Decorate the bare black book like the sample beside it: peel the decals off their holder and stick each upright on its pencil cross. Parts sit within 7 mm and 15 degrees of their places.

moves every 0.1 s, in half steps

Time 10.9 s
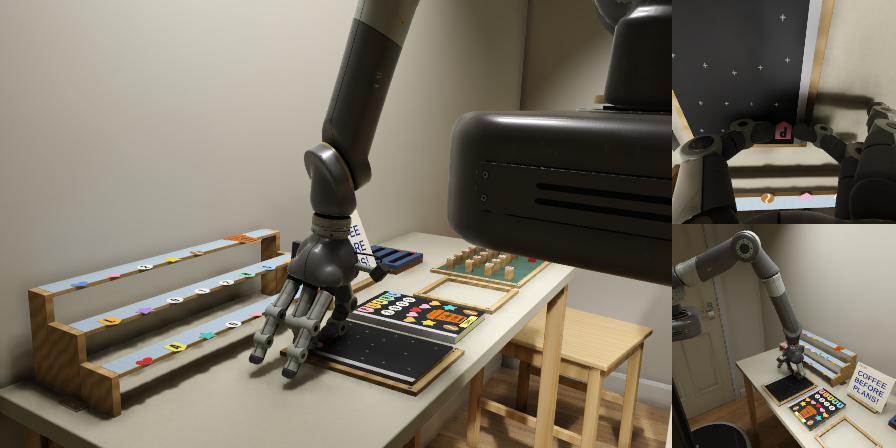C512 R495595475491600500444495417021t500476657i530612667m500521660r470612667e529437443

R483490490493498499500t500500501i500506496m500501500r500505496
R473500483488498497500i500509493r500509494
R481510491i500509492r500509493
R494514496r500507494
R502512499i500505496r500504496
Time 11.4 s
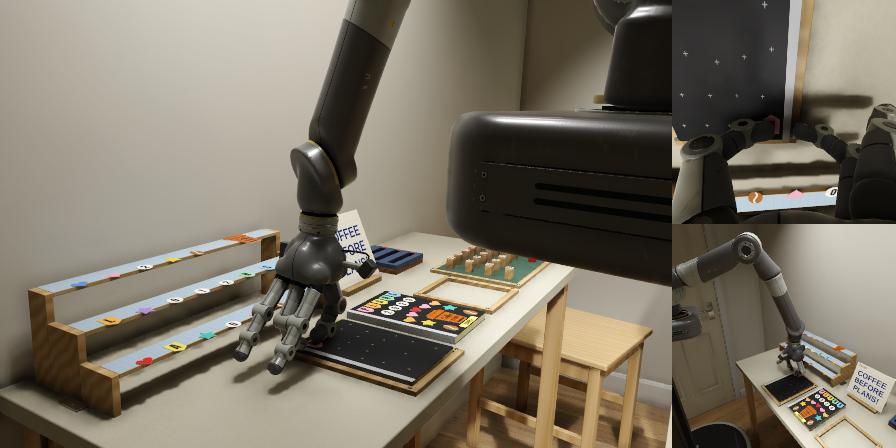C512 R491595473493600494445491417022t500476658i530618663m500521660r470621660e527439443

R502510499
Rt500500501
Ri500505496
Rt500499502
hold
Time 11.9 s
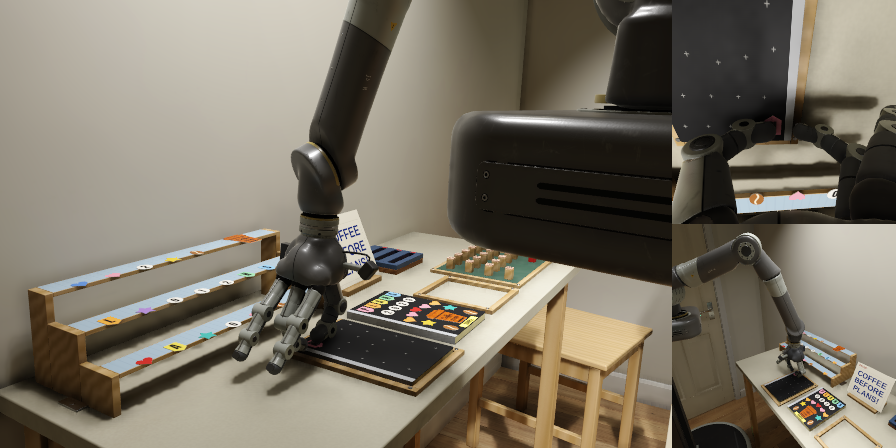C512 R491595474493600495445492417021t500478656i530623658m500521660r470624657e527439443

R500502496t500498503
R498482494
R491460493501500502500
R470438485503500501500t500499500r500501500
R447430473503500501500t500500499
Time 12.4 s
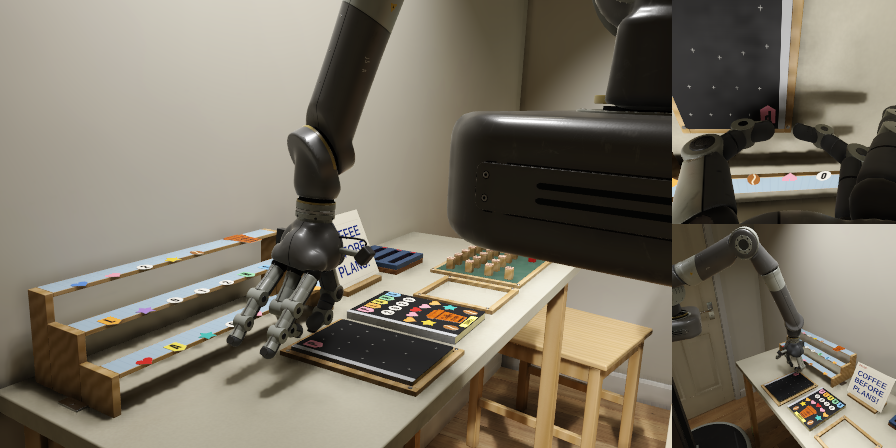C512 R488587472492600496445492417023t500476659i530624657m500521660r470624657e527432439

R427438466504502500500t500501499
R418450461504502500500
R413460459505500502500
R409468456e444484450
R408474457505500502500
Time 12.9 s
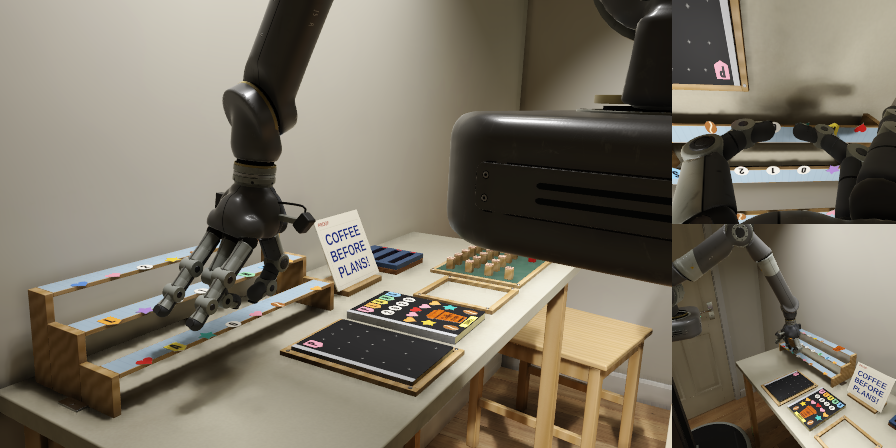C512 R465574461491600500444495417022t500476658i530624657m500521660r470625657e514423426

R405480456505500502500
R407486455505500502500
R408490457505500502500
R408496457505500502500
R415502458
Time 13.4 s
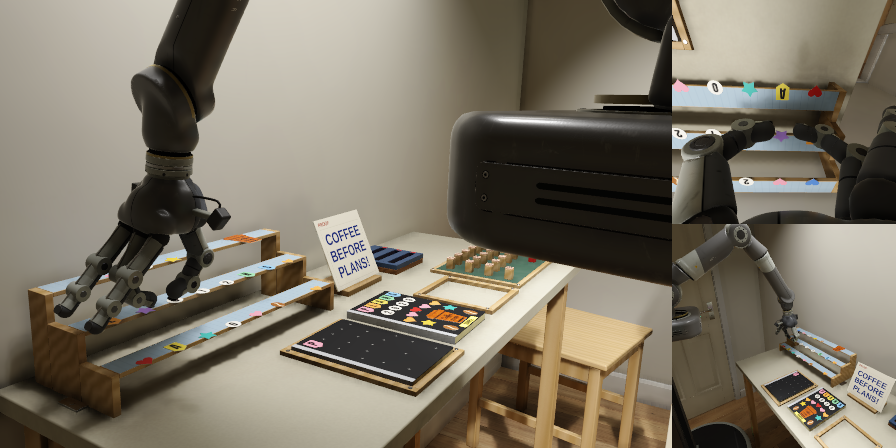C512 R438570450489599505444498417022t500477658i530624657m500521660r470625657e498424413

R431514466503500501500
R451524477505500502500
R474526489
R492522497
R501512502
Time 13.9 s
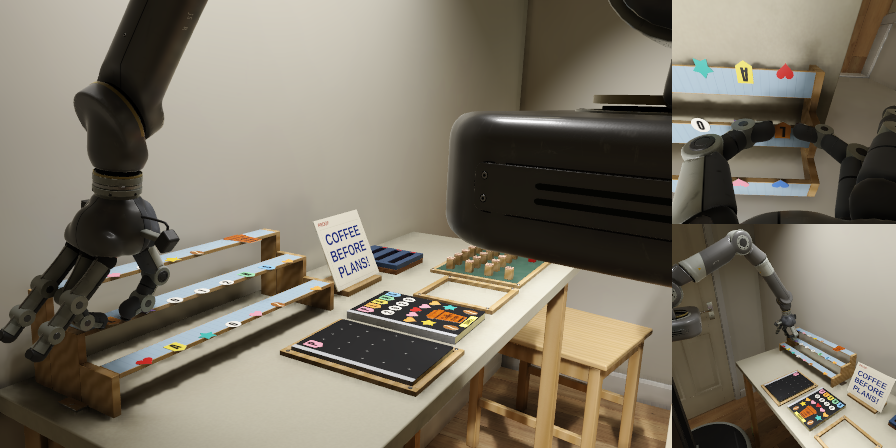C512 R427575444489599508444500417022t500477658i530624657m500521660r470625657e490431408

hold
hold
Rt500504500m500495500
hold
Rt500504500
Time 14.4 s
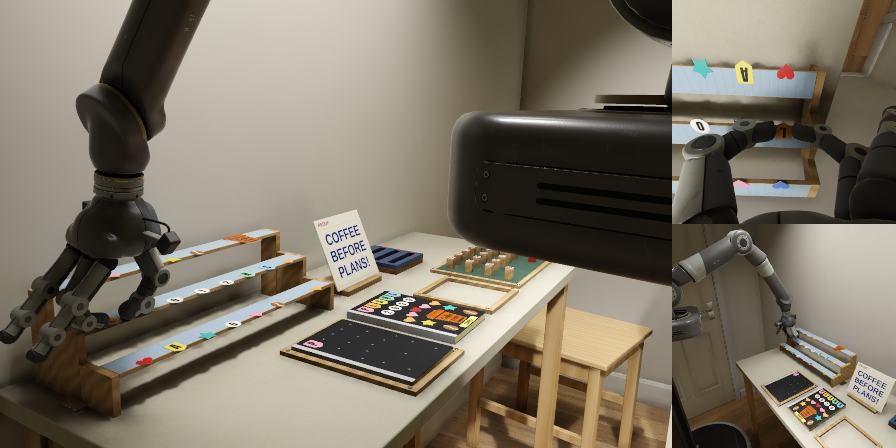C512 R427575444489599508444500417016t500479658i530624657m500518660r470625657e490431408

Rt500503500m500497500
Rt500499500i500499500m500498500
Rt500501499i500496503m500495498r500497503
Rt500502498i500493506m500494497r500492507
Rt500504498i500492506m500494497r500491507
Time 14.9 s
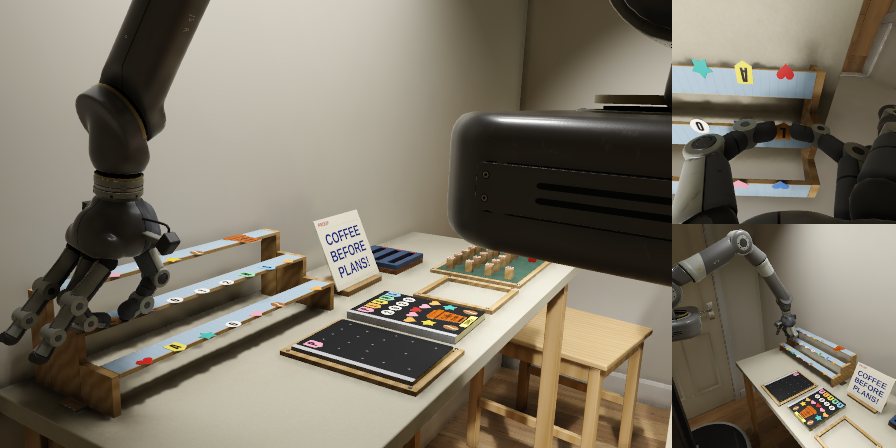C512 R427575444488599508444500417015t500479657i530620661m500517659r470620661e490431408

Ri500492506r500491507
R503502501i500492506m500494498r500492506
R502498499i500492505r500492505
R500496500i500492505r500492505
R501494502i500492505r500492505
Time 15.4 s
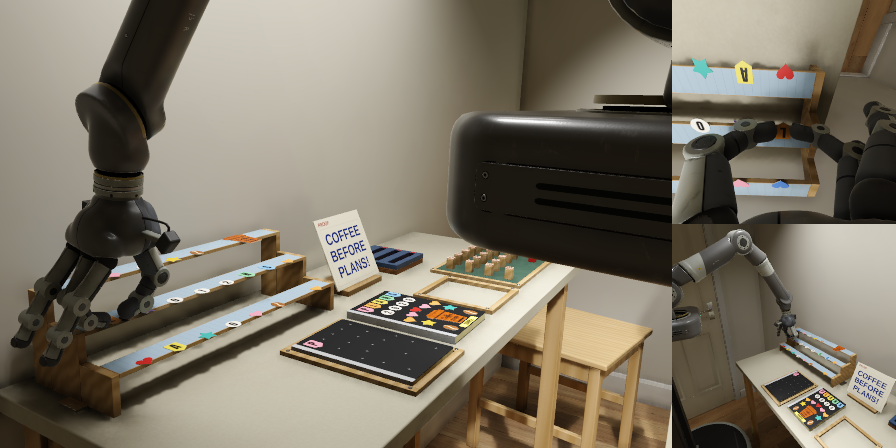C512 R427575444489599508444500417015t500479657i530607669m500517660r470607670e490431408

R501492502t500502499i500492505m500496498r500493504
R502488499t500501500i500495503m500497499r500497502
R500484500i500501499r500501499
R500484500i500505497r500505497
Rt500502499i500506496r500505496
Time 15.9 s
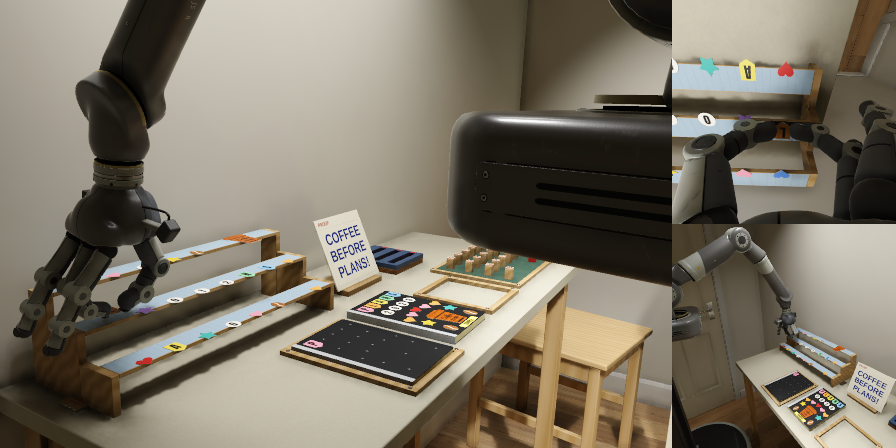C512 R427571444488599508444500417015t500479658i530605671m500517660r470606671e491428407

hold
R500500500i500504498r500503498
hold
R503496501
R514486507
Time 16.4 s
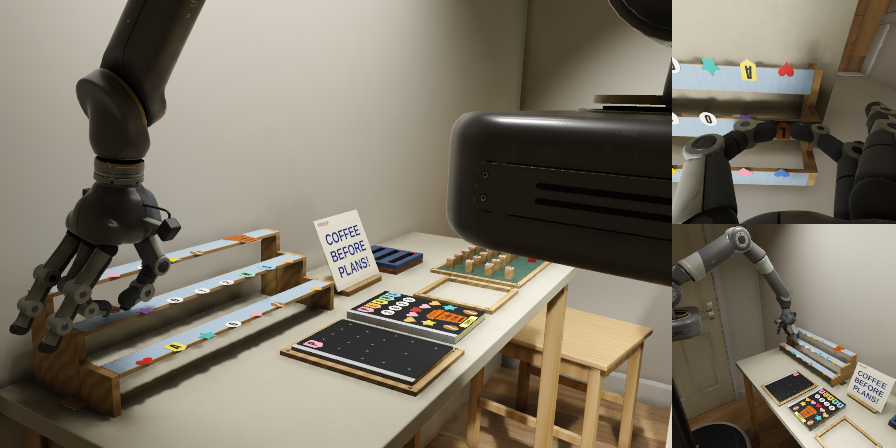C512 R427571445489599508444500417015t500479658i530610668m500517660r470610668e491428407

R531478517
R556482530497500499500
R578492540
R586502548497500499500
R588508547497500499500
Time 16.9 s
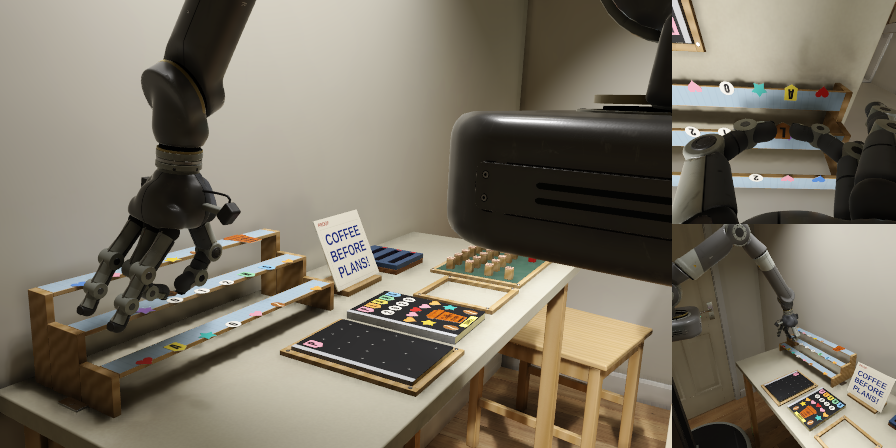C512 R446568454489599506444499417015t500479658i530610668m500517660r470610668e502422414

R587514545496500500500r500501499
R587518545e546500541
R587522545497500499500i500501499r500502499
R584524544
R585526546497500499500i500502499
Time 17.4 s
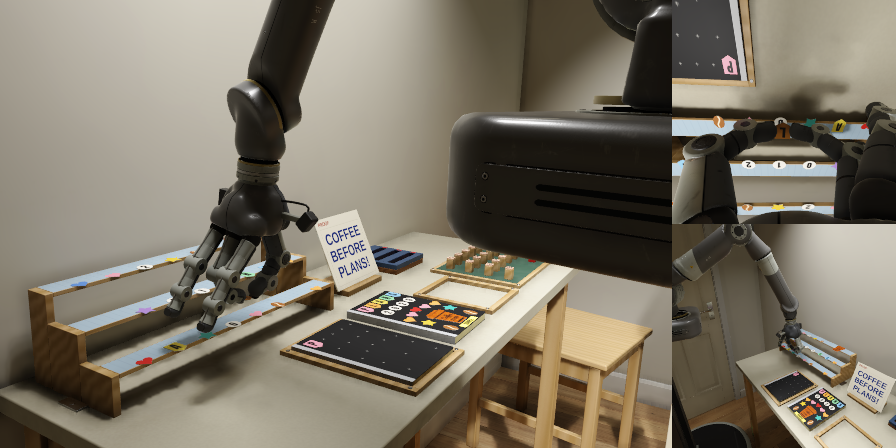C512 R470574467490599504444497417015t500479658i530611668m500517660r470612667e516422426

R584530544497500497500
R583536543497500497500
R579540542497500499500
R574544540497500499500i500501499r500501499
R565548535
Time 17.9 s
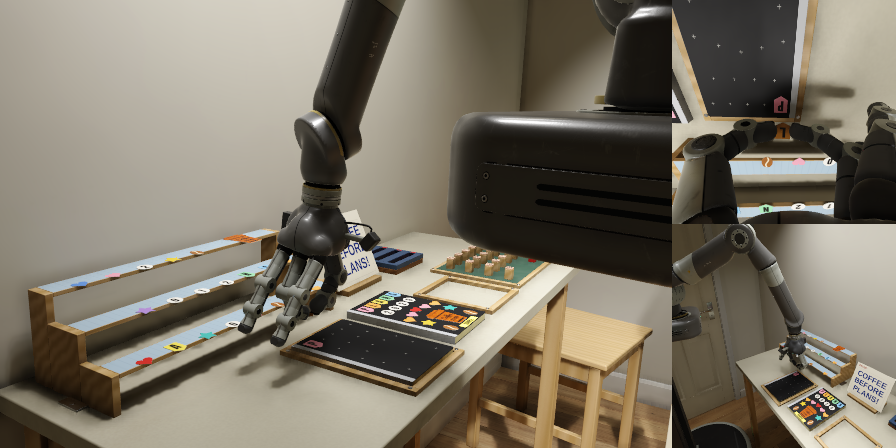C512 R493585478491600500444495417015t500479658i530612667m500517660r470612667e529429439

R548550525
R530546515500500500500
R514534507
R503524501
R500512500500500500500
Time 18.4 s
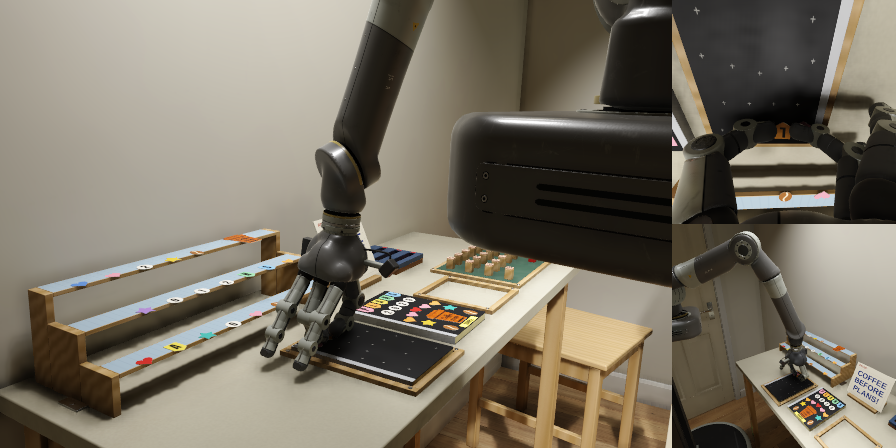C512 R498595481491600500444495417015t500479658i530613666m500517660r470613666e534438445

hold
hold
Rt500501500m500498499
Rm500499500
Rt500499500m500501500
Rt500497500m500503500
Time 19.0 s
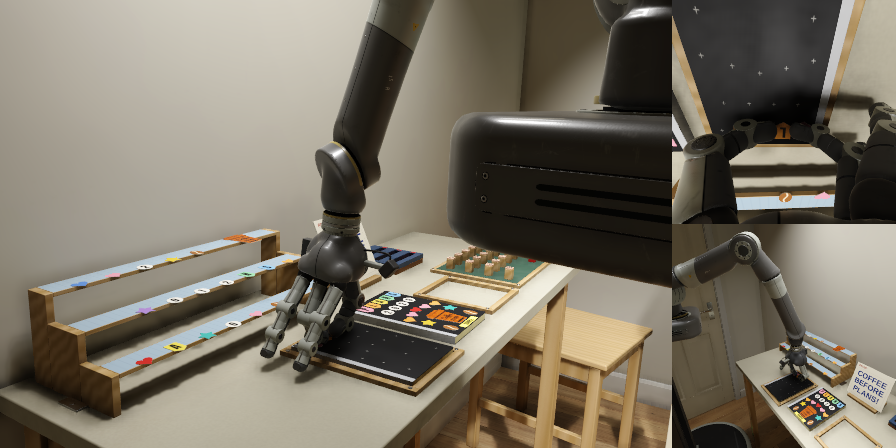C512 R498595481491600500444495417015t500479658i530613666m500517660r470613666e534439445

Rt500496500m500504500
Rm500503500
hold
hold
R500498500
R500492500
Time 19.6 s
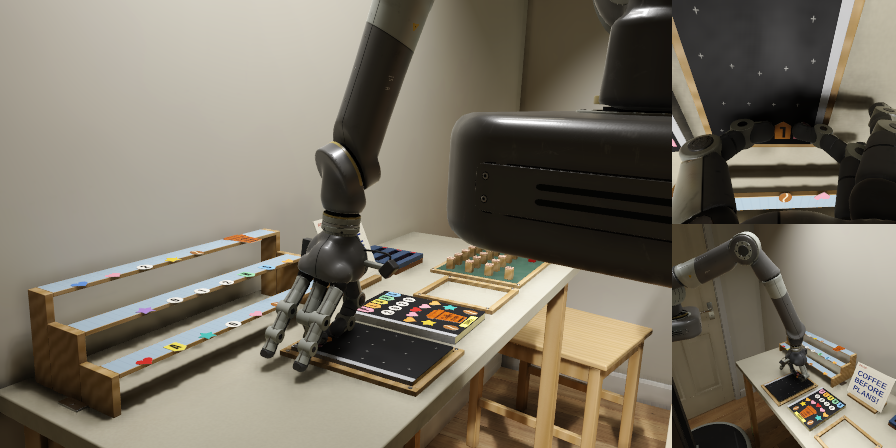C512 R498595481491600500444495417022t500476657i530613666m500520660r470613666e534439445

R497488497497500499500t500501500i500503498m500501500r500503498
R485490491492500497500i500507495r500507495
R477498486489500496500i500509493r500509493
R483508490i500507494r500508493
R494514496i500504496r500506495
